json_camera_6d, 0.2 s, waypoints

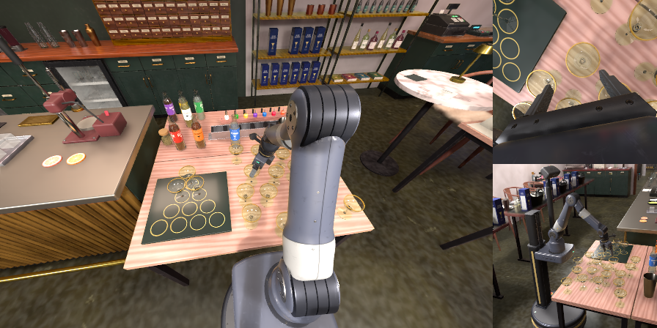R 50 16 800, -24 55 80, 48 -65 59, 92. Base. Head -7 48. Camera 777, 0 -67 -74
{"arm": {"position": [0.050, 0.016, 0.800], "rotation": [-0.843, -0.528, 0.107, 0.480, -0.647, 0.593], "gripper": 0.092}, "base": [0.000, 0.000, 0.000], "head": [-0.123, 0.837]}

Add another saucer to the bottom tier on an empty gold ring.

{"arm": {"position": [0.045, 0.024, 0.797], "rotation": [-0.839, -0.530, 0.123, 0.492, -0.642, 0.589], "gripper": 0.098}, "base": [0.000, 0.000, 0.000], "head": [-0.123, 0.837]}
